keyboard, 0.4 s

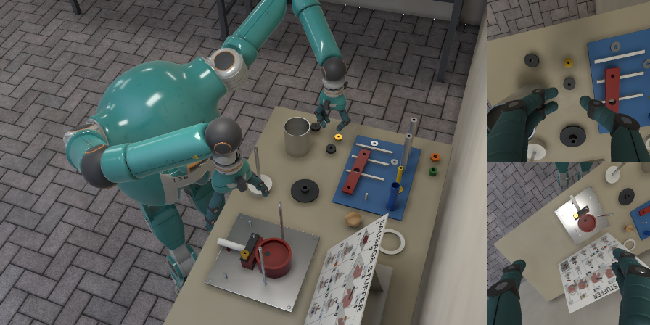R -114 1012 711, 0 100 0, 79 0 61, 126, tips 0 -75 146, 12 74 147, -12 74 147. L 162 1338 1242, 1 100 -1, 79 -1 -61, 32, tips 0 25 145, 12 -24 147, -12 -24 146. Base. Camera 1463, -7 77 63, 100 10 0

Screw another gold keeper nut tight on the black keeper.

L> d28 f54 w37 q24 j1
